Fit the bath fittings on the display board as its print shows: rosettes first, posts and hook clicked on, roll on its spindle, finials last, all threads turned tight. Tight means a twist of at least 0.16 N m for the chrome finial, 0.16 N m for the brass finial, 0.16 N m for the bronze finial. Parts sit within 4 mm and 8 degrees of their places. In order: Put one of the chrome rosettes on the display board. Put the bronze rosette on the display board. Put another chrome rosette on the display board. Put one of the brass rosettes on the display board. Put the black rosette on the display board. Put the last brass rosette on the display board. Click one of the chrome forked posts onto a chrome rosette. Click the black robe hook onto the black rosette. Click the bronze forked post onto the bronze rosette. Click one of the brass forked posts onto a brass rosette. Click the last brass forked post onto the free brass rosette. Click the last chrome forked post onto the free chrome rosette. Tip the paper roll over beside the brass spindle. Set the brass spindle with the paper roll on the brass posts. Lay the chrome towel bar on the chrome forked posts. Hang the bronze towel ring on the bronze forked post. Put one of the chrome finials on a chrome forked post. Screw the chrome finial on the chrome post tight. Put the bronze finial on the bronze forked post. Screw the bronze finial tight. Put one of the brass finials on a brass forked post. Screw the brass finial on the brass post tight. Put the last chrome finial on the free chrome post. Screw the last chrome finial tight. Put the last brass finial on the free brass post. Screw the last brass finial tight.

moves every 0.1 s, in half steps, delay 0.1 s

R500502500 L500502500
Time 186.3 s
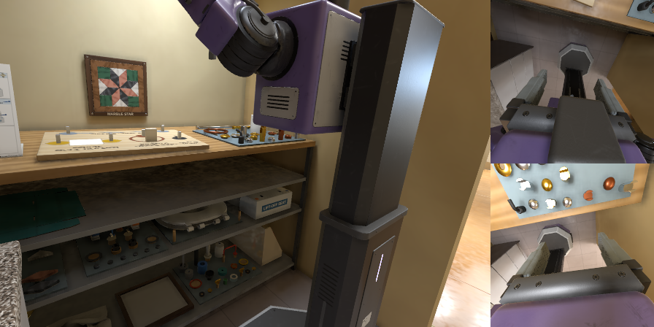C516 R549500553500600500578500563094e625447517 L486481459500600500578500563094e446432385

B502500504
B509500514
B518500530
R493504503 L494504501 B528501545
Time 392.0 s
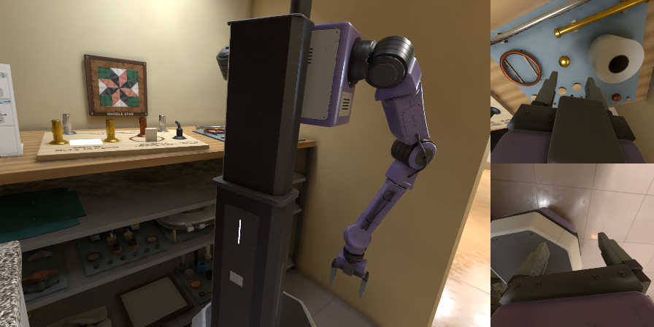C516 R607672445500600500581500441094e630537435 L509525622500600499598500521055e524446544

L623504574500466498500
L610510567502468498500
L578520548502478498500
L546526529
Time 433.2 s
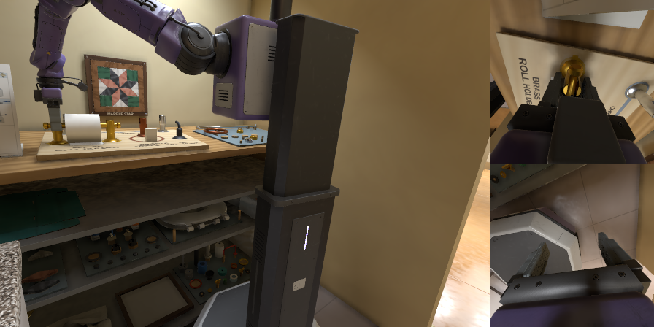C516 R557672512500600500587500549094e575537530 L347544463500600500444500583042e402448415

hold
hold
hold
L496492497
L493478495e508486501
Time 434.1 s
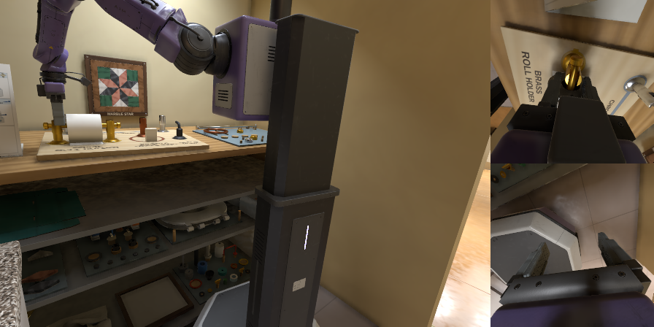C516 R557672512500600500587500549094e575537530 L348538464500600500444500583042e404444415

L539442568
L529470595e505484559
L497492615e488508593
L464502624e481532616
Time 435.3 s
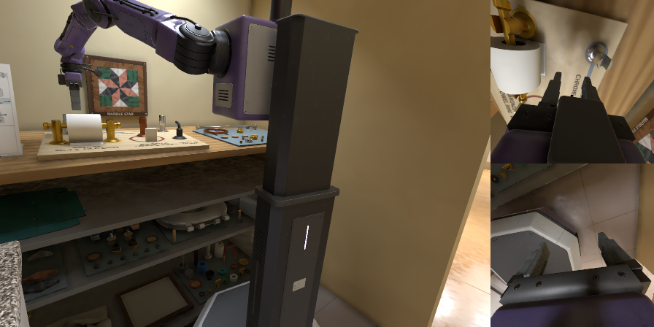C516 R557672512500600500587500549094e575537530 L341531499501600500444501583042e402454446

hold
hold
B500500495
B500500486
B500500475
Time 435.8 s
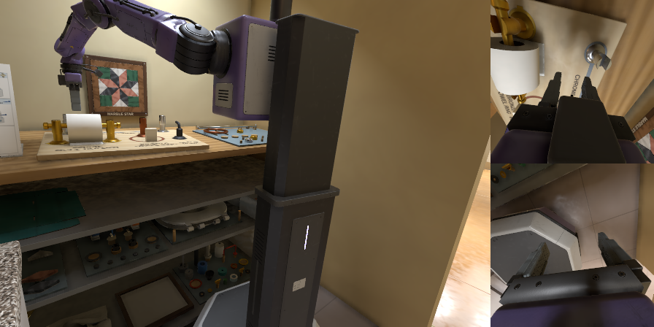C516 R557672512500600500588500548094e577537529 L341531500501600500445500583042e402454448

B500500464
R502504500 L503502505 B500500454
B500500446
B500500438
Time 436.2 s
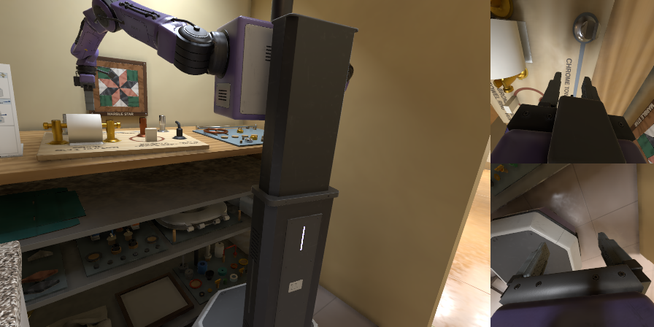C516 R564672509500600500591500540094e584537525 L347531517501600500452500588042e403454458

L502500502 B500500431
B500500425
B500500421
B500500418
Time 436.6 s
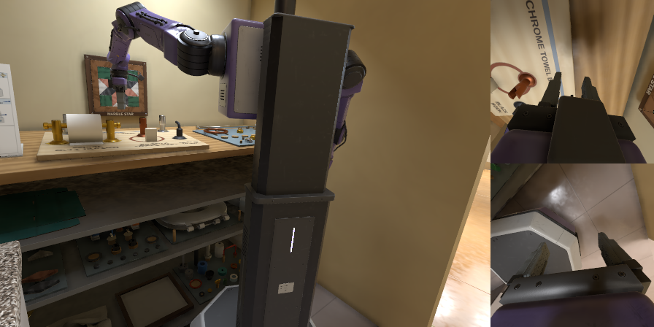C516 R578672500500600500598500519094e603537508 L369531555501600500473500596042e412454489

R500502498 L502502500 B500500415
B500500415
B500500415
B500500417
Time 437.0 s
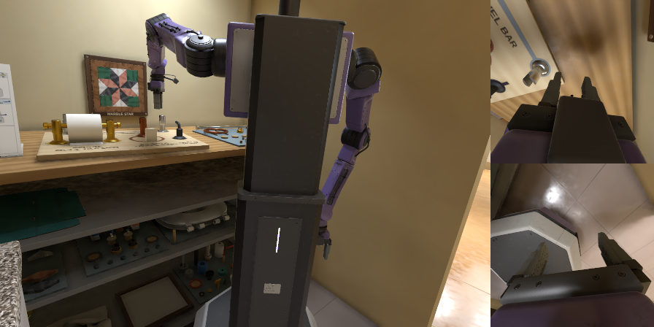C516 R590672488500600500600500498094e615537494 L397531586500600500494500600042e423454510

B500500420
B500500425
B500500431
L498502500 B500500438
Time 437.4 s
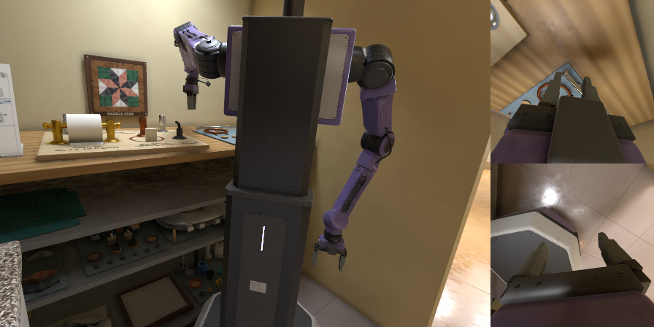C516 R599672473500600500597500476094e625537473 L434531612500600500517500599042e442454532

B500500447
L496502499 B500500456
R500502502 B500500465
B500500474
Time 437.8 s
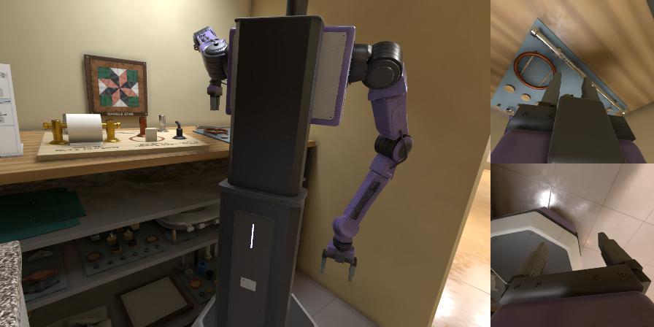C516 R604672460500600500591500459094e629537455 L465531626500600500533500594042e460454546

L496502497 B500500485
L496502497
hold
hold
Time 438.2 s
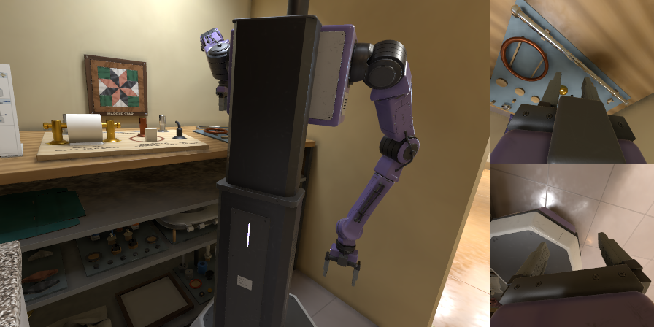C516 R605672457500600500590500456094e629537452 L472531628500600500537500593042e463454548

hold
hold
L500476500
L500448500
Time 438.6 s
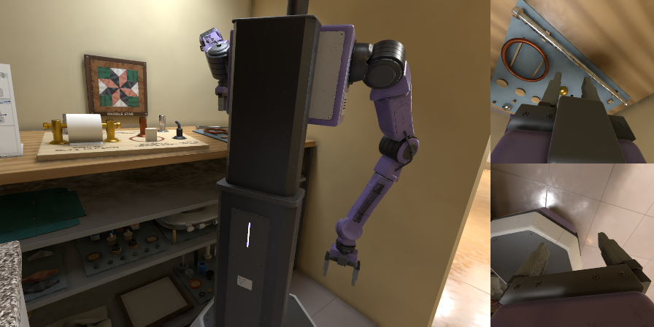C516 R605672457500600500590500456094e629537452 L471531628500600500537500593042e462454547

L500414500
L500396498
L500400498
L500416498
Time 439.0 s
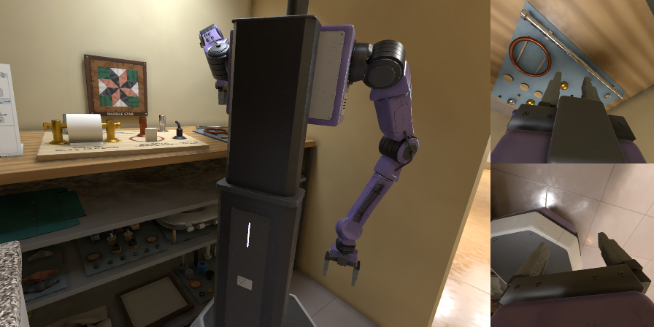C516 R605672457500600500590500456094e629537452 L471520628500600500537500593042e463450546

L500448500
hold
hold
L500500500
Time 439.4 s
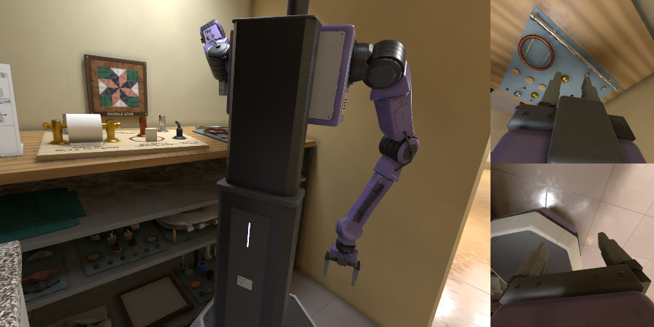C516 R605672457500600500590500456094e629537452 L471509628500600500537500593042e464447545

hold
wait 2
L496504499499500504500
L492508499501502508500
L484512498500504516500
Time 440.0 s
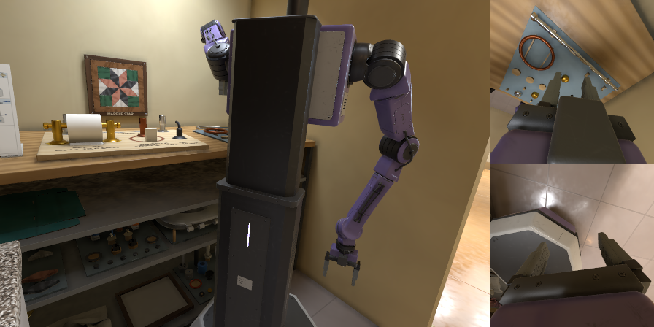C516 R605672457500600500590500456094e629537452 L471509628499600500537501593042e464447545

L478516497500506524500
L470518496501510533500
L464518499502512541500e512492498
L457514502505516549500e512492498
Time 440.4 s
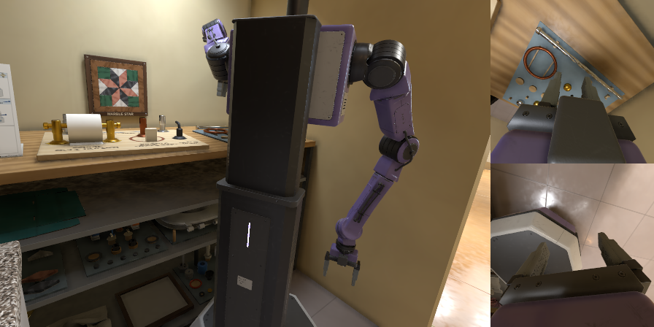C516 R605672457500600500590500456094e629537452 L466512627483599501540506591042e466445544

L453510505506520555500e514492498
L452504511509524562500e518490499
L455494518512530568500e521486497
L462484527514536571500e523486497
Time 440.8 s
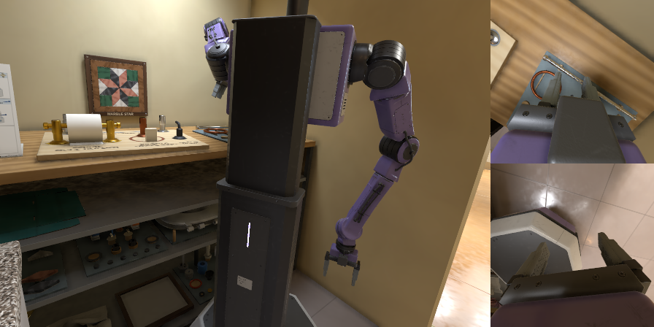C516 R605672457500600500590500456094e630537452 L459513629453588508547517586042e468444544

L474472537517544575500e525486496
L491462547519552576500e527486496
L512456556521562576500e527484494
L541448565524572574500e529482492
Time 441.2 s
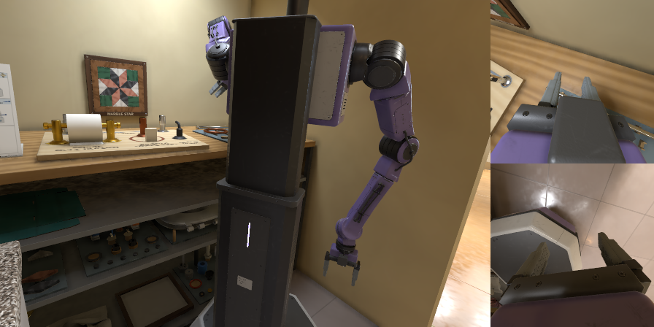C516 R605672457500600500590500456094e629537452 L456507635428561532559531575042e472442544

L576440574526584572500e528478488
L620432580529602567500
L663432576526620558500
L689454560519626539500e521454469
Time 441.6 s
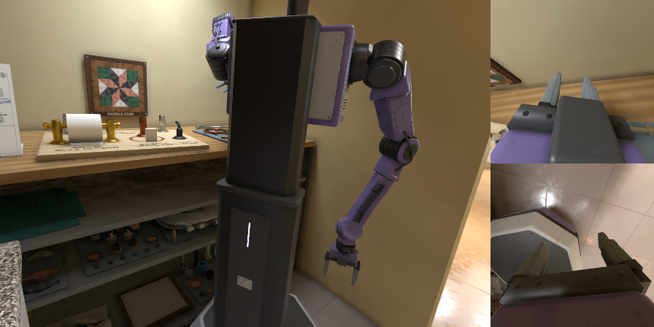C516 R605672457500600500590500456094e629537452 L468498646434530568573546551042e476440542

L673492535507610507500e516458470
L629528515492584471500e514466474
L583554498476556446500e507474477
L553566485459536433500e503478480
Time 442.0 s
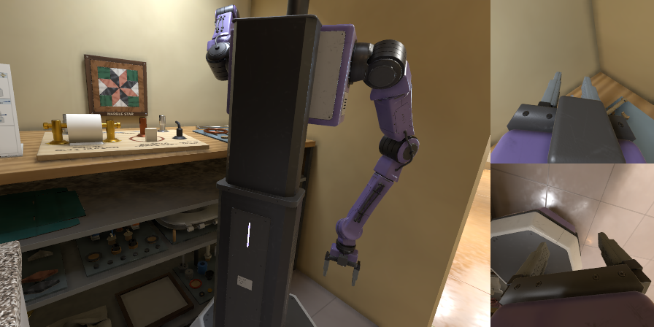C516 R605672457500600500590500456094e629537452 L495498652485527595590543502042e479432537

L533570468449522432500e503478480
L519572452441510435500e503478480
L503572438436498440500e505480480
L489570426431488445500e505482482
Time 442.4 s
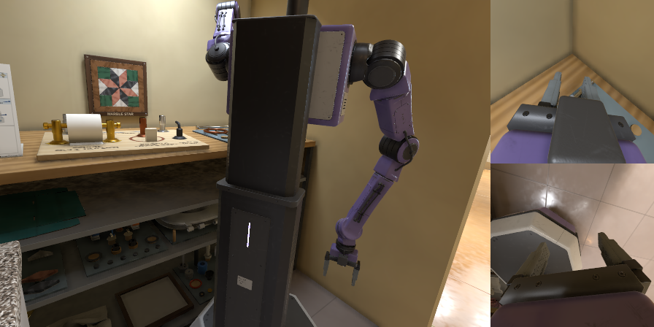C516 R605672457500600500590500456094e629537452 L499507648507551586598511486042e480430535

L478562416428480453500e507482481
L467554408427472461500e507482483
L458546403428466469500e507484483
L448538399430460478500e506484485
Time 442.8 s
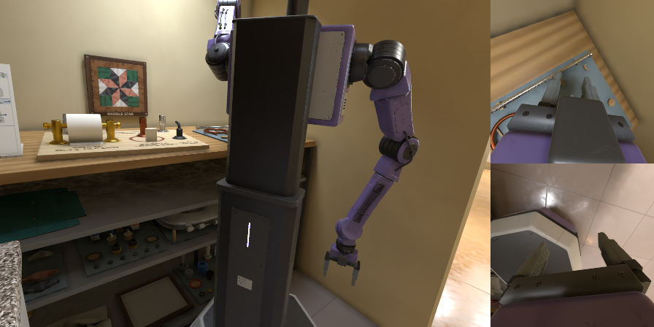C516 R605672457500600500590500456094e629537452 L496517635515577562598482498042e480427532

L444528401434458484500e506486485
L441520403439456491500e506488485
L441510406442456496500e506490487
L442504411447458500500e506490489
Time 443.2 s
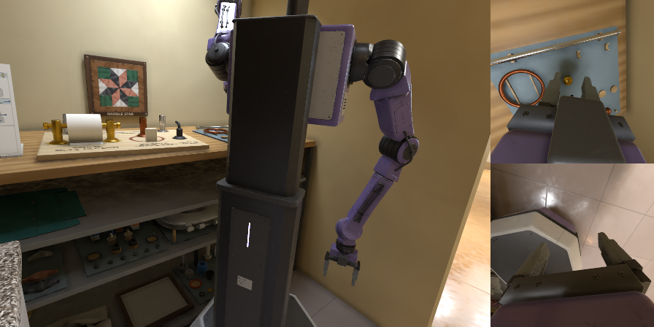C516 R605672457500600500590500456094e629537452 L487521619512593535593477528042e481424530

L445498419453460503500e506490489
L450496428461464506500e503492490
L457494437467468507500e503494492
L463492448473472508500e503494492
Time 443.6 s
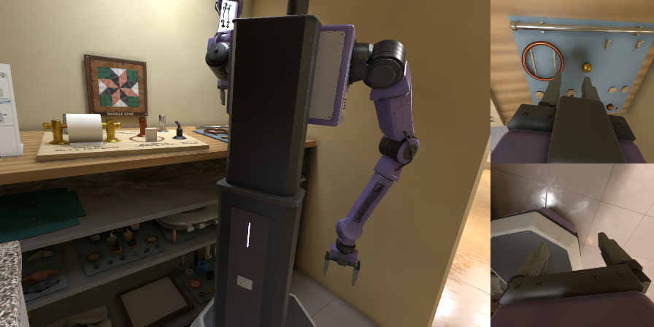C516 R605672457500600500590500456094e629537452 L477521605505599511584490553042e481423527

L472492459479478507500e503496494
L478494471485484506500e503498496
L487498480489490504500e502498498
hold
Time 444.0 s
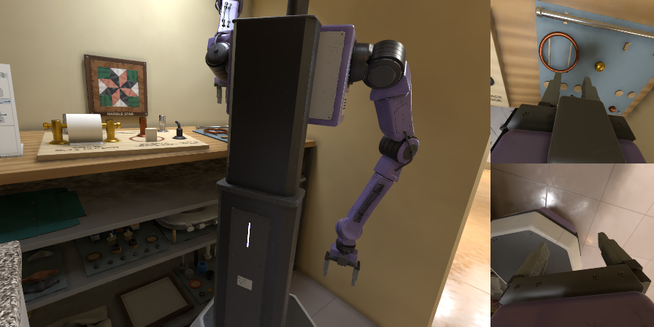C516 R605672457500600500590500456094e629537452 L474519599501600502578498562042e482422527

hold
hold
L500502502500498500485
L504510515504484499500
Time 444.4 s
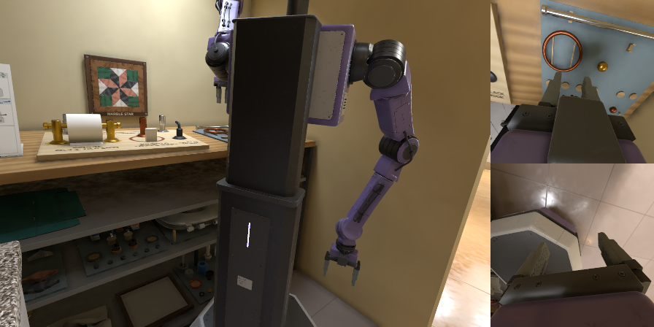C516 R605672457500600500590500456094e629537452 L473519599500600500577500563042e482422527

L508518527510468499500
L514528544514450498500
L518534555518436499500
L517536561521428497500
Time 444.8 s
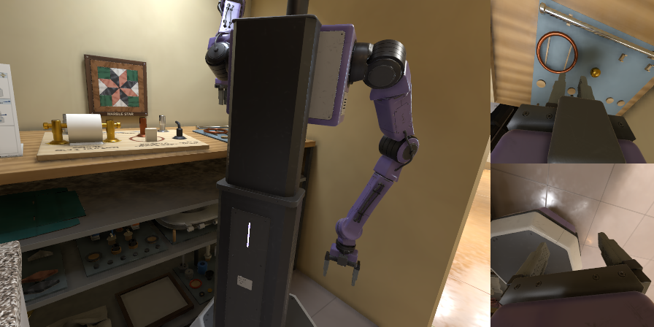C516 R605672457500600500590500456094e629537452 L475522604500600506561495579027e486425530

L517538563523426497500
L517538563523424497500
L517540563523424497500
L517540563522424499500
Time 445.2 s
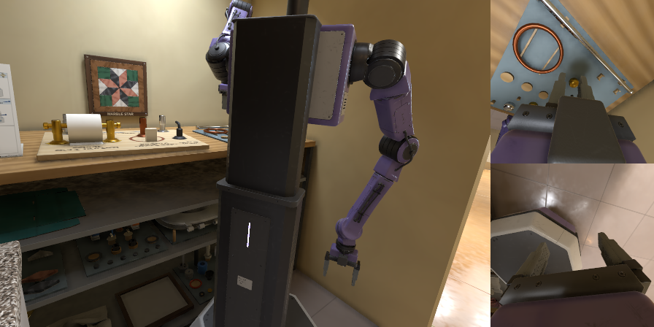C516 R605672457500600500590500456094e629537452 L477528614496598517524484596027e493431534

L517540561522424499500
L517540561522426499500
L516540559525426498500
L514540557525426498500
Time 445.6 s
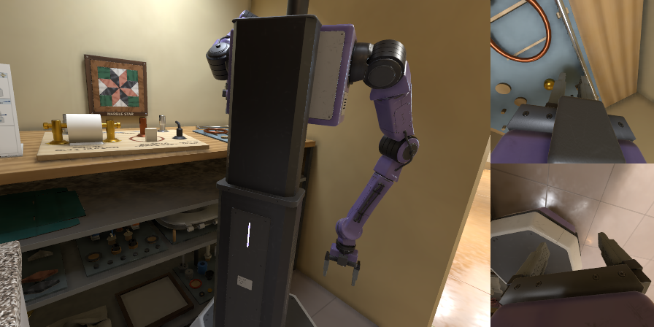C516 R605672457500600500590500456094e629537452 L480534623489596524489475596027e501437538

L514540555523426497500
L513540550520430499500
L511540546518440499500
L509540534514458500500
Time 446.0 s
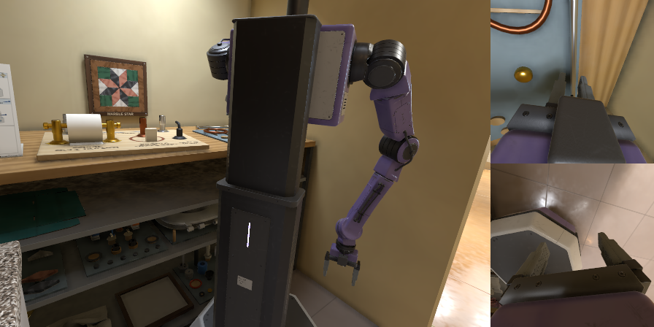C516 R605672457500600500590500456094e629537452 L482540632478593529449463578027e511452543

L507536523508478499500
L504528513
L501520506
hold
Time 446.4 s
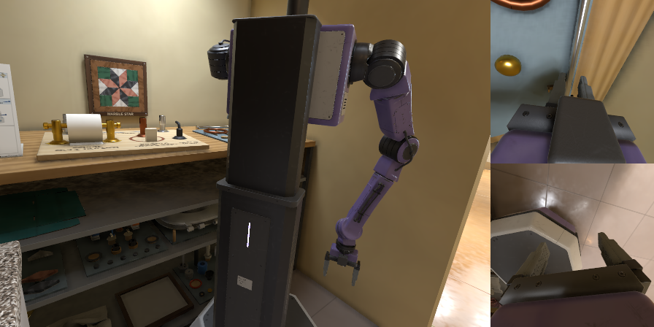C516 R605672457500600500590500456094e629537452 L483545635475592530442461572027e512458545

hold
hold
hold
L495524505
L490546511
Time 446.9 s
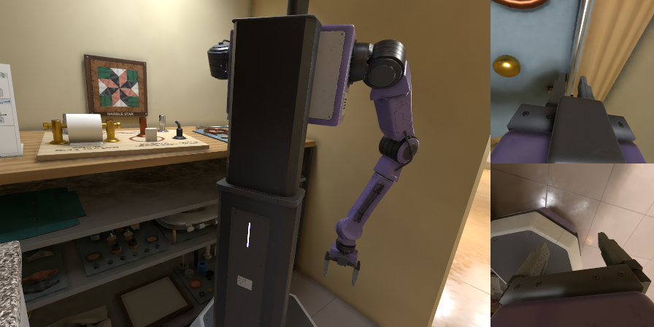C516 R605672457500600500590500456094e629537452 L483546635475592530442461572027e512459545

L486564516
L485564518
L488546512
L493526507
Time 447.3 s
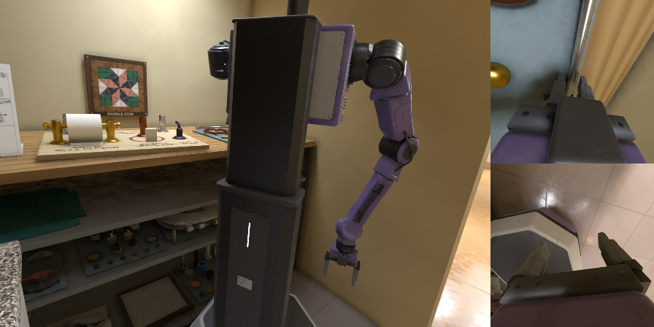C516 R605672457500600500590500456094e629537452 L481555638475592530442461572027e509465548

hold
L500502500502500500473
hold
hold
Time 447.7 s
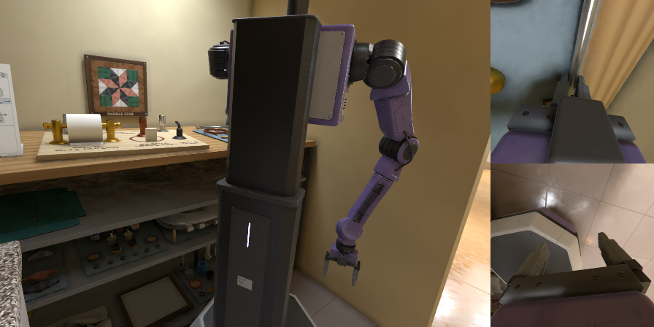C516 R605672457500600500590500456094e629537452 L480556638475592531442461571015e508467549

hold
L500500500
L500486500
L500470500
L500458500
L500456498
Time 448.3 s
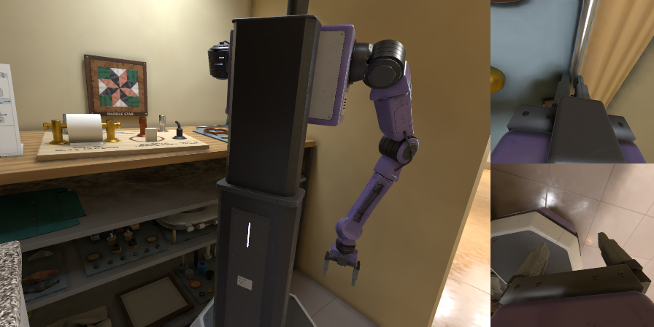C516 R605672457500600500590500456094e629537452 L480555638475592531442461571015e508466548

L500468498
L500482498
hold
hold
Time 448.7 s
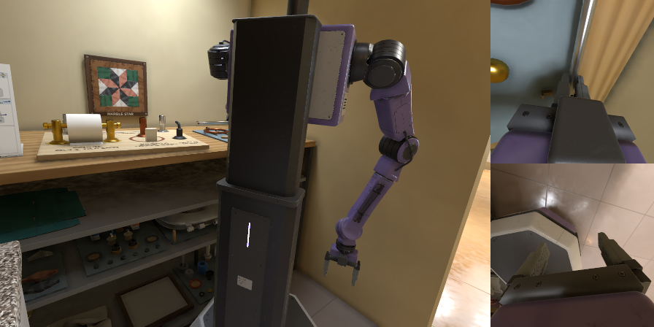C516 R605672457500600500590500456094e629537452 L480549638475592531442461571015e509462547

L500500500
hold
L498484498498500500500
L495456493496500497500
L477430478495502495500
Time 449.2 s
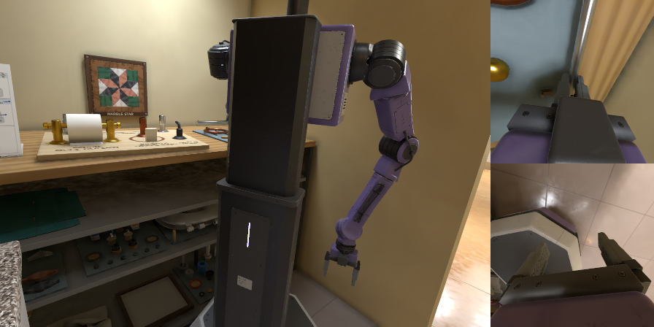C516 R605672457500600500590500456094e629537452 L480548638475592530442461572015e509462547

L450420452493502495500
L424430426491502493500
L404448409491502493500e466408467
L395468400489502492500
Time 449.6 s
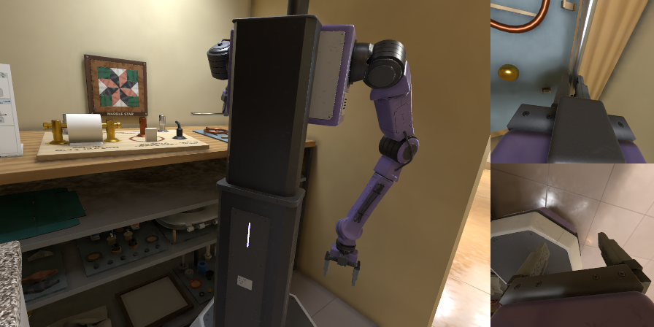C516 R605672457500600500590500456094e629537452 L470535629479594527442466574015e504447543

L390482397489502494500
L386490394491502495500
L386494394491502495500
L386496392491502495500
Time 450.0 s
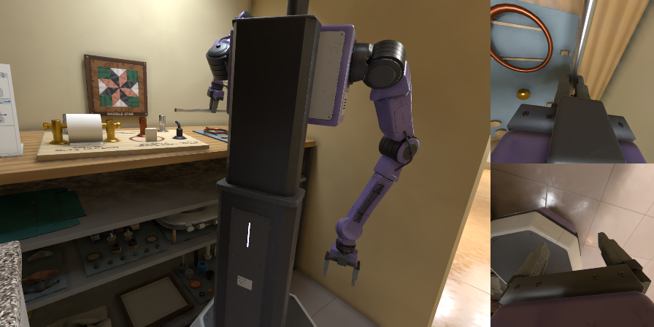C516 R605672457500600500590500456094e629537452 L453533613483596522442472576015e496435538

L386498394491500495500
L388498395491500493500
L388498395491502493500
L388496395491502495500
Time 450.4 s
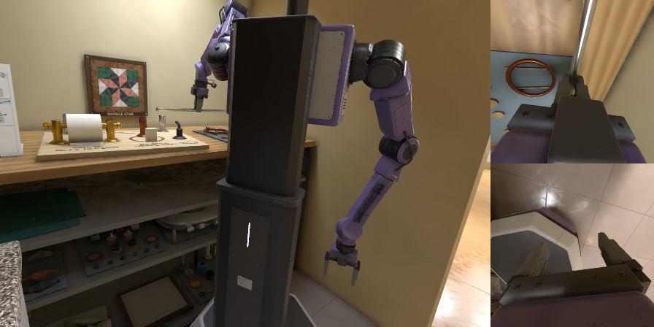C516 R605672457500600500590500456094e629537452 L435532597487597518442478578015e483428533

L386496394491502495500
L386496394491500495500
L388496397491502495500
L388498397491502495500
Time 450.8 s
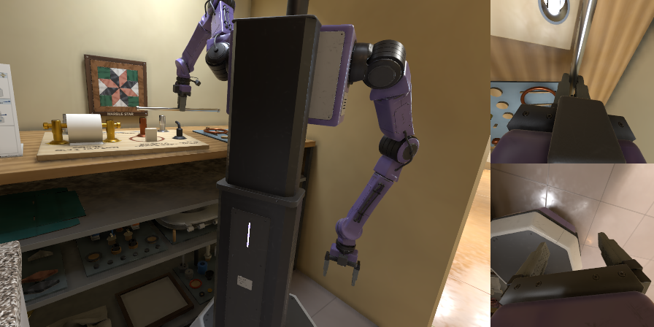C516 R605672457500600500590500456094e629537452 L417531580490599513442484580015e470424528

L388496397491502495500
L386496394491502495500e435504476
L386496394491500495500e443512488
L388496395491500495500e450522499
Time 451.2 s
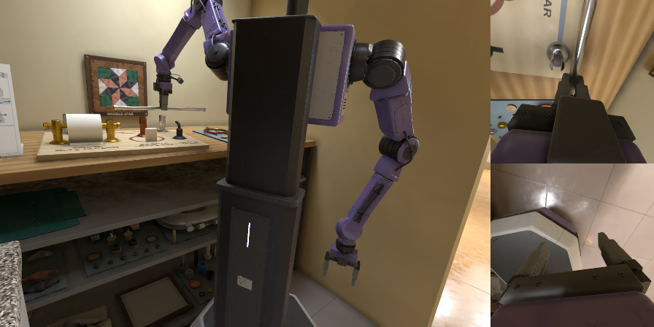C516 R605672457500600500590500456094e629537452 L398530564494599509443490582015e458425524

L388496397493500495500e450528507
L388496397493502495500e448536509
L386498396493502495500e444544512
L389502399490502497500e441552514
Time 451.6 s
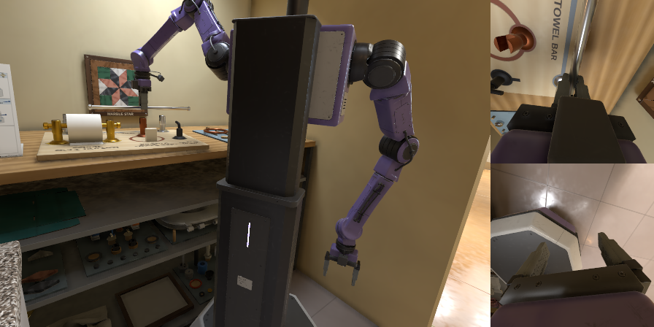C516 R605672457500600500590500456094e629537452 L381530547498600505443495582015e449430524

L396506406490502497500e438556509
L418512423492502497500e445548502
L445520448
L470522469
